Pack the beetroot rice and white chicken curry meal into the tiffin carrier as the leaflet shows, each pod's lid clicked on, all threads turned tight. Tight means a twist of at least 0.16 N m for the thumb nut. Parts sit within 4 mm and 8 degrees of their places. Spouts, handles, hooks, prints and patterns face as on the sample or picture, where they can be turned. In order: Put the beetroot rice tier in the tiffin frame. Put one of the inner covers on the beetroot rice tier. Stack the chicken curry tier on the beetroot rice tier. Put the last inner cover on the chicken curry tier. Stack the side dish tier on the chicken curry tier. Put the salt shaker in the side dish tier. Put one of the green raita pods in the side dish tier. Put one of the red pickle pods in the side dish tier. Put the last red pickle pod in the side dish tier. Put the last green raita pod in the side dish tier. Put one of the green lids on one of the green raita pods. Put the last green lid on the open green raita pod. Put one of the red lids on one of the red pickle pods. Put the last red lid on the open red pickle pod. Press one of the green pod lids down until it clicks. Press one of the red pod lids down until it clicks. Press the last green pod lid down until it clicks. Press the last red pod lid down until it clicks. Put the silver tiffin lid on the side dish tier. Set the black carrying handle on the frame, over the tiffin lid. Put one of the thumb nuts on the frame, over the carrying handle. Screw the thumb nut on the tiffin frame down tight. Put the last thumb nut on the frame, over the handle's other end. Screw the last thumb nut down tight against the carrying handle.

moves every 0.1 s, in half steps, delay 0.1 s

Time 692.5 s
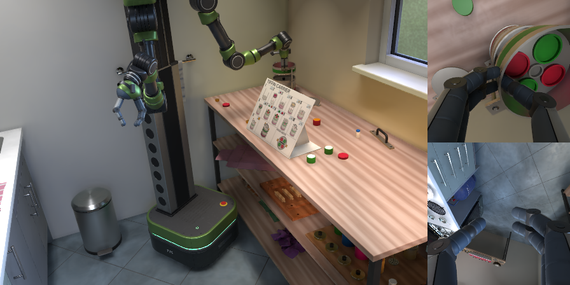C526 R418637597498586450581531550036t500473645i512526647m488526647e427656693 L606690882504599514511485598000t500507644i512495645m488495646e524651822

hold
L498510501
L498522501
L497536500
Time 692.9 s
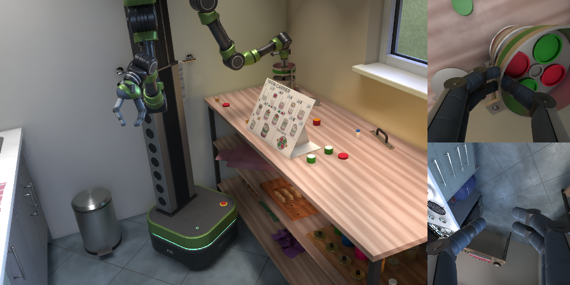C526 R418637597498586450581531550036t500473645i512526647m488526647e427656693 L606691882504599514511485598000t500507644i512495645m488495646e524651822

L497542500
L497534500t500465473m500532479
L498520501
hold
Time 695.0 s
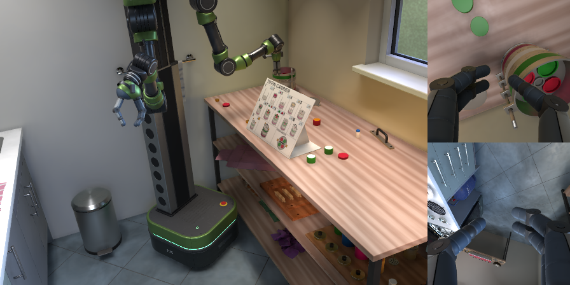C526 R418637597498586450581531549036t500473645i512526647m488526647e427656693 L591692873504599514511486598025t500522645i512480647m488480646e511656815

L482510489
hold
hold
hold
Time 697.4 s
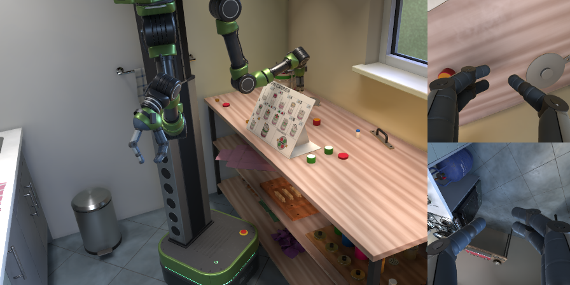C526 R446637524498586450581531550036t500473645i512526647m488526647e454656620 L614694799504599514510486598025t500522646i512480647m488480646e532658741

B560460501
B560461501
B558462501
B556463501
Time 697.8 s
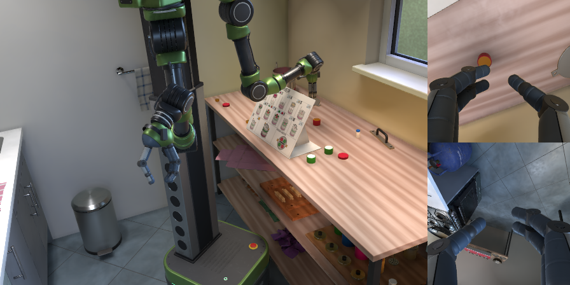C526 R459637491498587450581531551036t500473645i512526647m488526647e465656591 L625694766504599514510486598025t500522645i512480647m488480646e542658712

B553465501
B550467501
B546469501
B542472501
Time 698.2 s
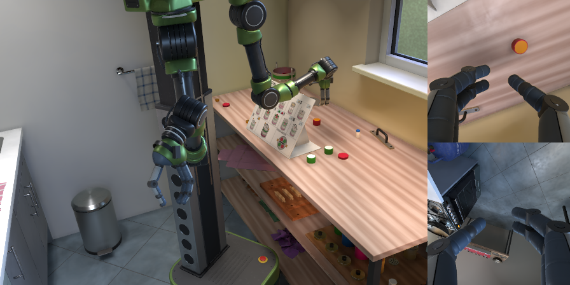C526 R469637465498587450580531551036t500473645i512526647m488526647e475656565 L635694741504599514510486598025t500522646i512480647m488480646e552658686

B538475501
B534478501
B529481501
B523484500
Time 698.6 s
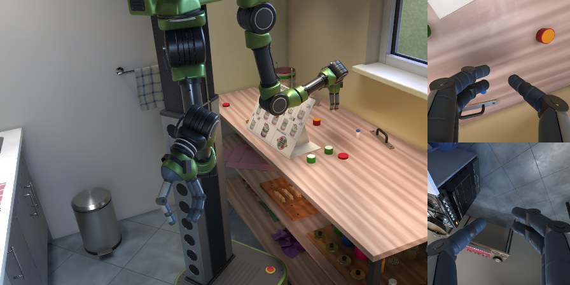C526 R477637447499587450580531551036t500473645i512526647m488526647e482656546 L641694724504599514509486599025t500522646i512480647m488480646e559658667

B518488500
B513491500
B507495500
hold
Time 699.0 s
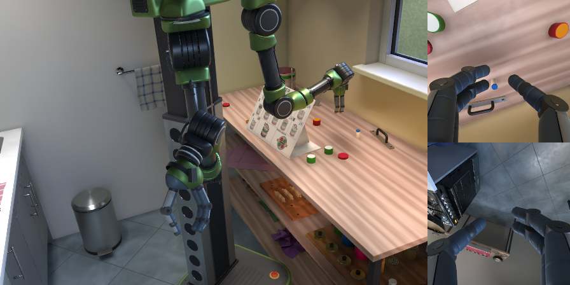C526 R479637439499587450580531551036t500473645i512526647m488526647e486656536 L644694715504599514509486599025t500522645i512480647m488480646e563658657

hold
L518512506497504500500
L544526505494508502500
L578544505490512503500
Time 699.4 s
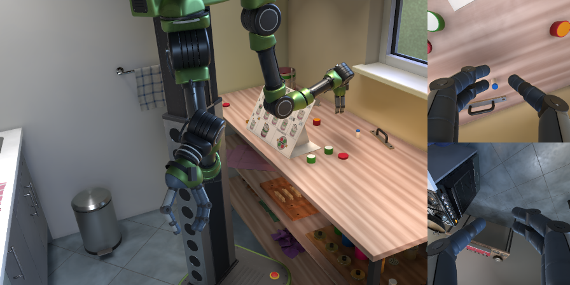C526 R479636440499586450580531551036t500473645i512526647m488526647e486656536 L646695716504599513511487599025t500522645i512480647m488480646e563657657

L599560508488516505500
L608572510485520504500
L604576511485520504500
L582568510487518503500
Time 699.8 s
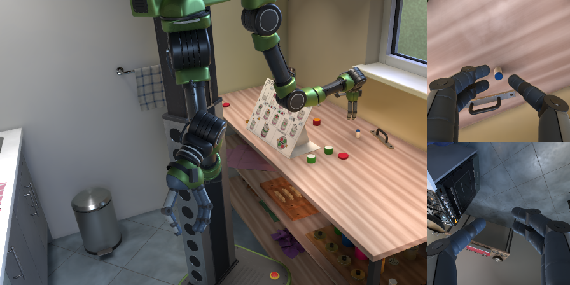C526 R480637439498587450580531551036t500473645i512526647m488526647e486656536 L663706717501600505521495598025t500522646i512480647m488480646e577653663

L556556507491514502500
L528534502
hold
hold
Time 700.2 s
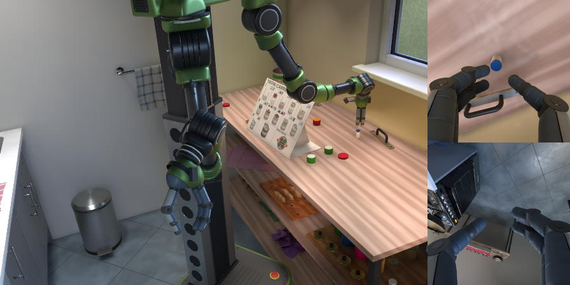C526 R480636439498586450580531551036t500473645i512526647m488526647e486656536 L673715718499600500528500596025t500522646i512480647m488480646e589647668

hold
hold
L496514501499500498500
L493532501
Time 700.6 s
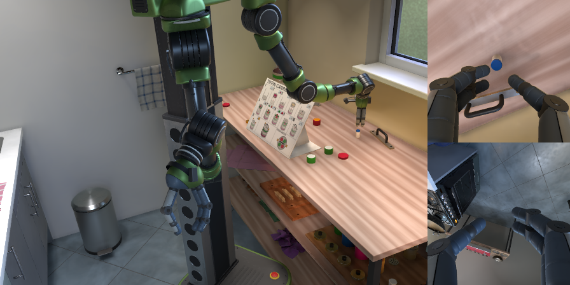C526 R480637439499586450580531551036t500473645i512526647m488526647e486656536 L673715718500600500529500596025t500522646i512480647m488480646e590647668

L490550501
L490556501
L493548501
L496532501
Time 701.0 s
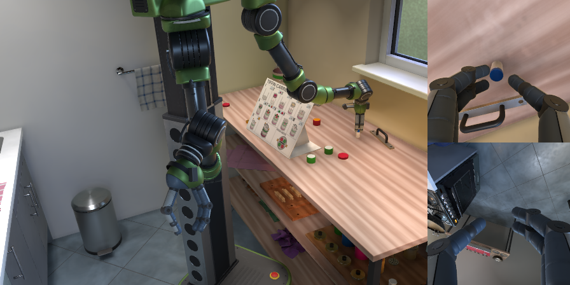C526 R480637439499586450580531551036t500473645i512526647m488526647e486656536 L672724718500600499529501596025t500522646i512480647m488480646e590647668

hold
hold
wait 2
Lt500495500i500505500m500504501
L497498500499498498500
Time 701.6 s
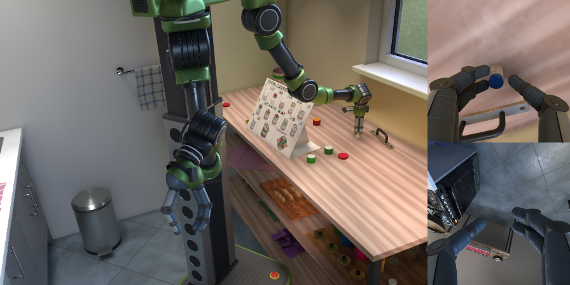C526 R480637439498586450580531551036t500473645i512526647m488526647e486656536 L672727718500600500529500596025t500522646i512480647m488480646e591646669

Lt500495500i500505500m500504500
Lt500495500i500505500m500506500
Lt500495500i500505500m500506500
Lt500499500i500505500
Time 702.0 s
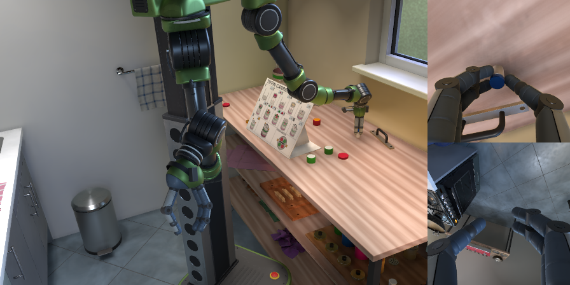C526 R480637439498586450580531551036t500473645i512526647m488526647e486656536 L672727718501600499528501596014t500516646i512485647m488485647e590646669

Lt500497499i500503499m500502499
Lt500492496i500506497m500505497
L498488501t500486494i500508496m500508496
L498472501500502500500i500509496m500509496
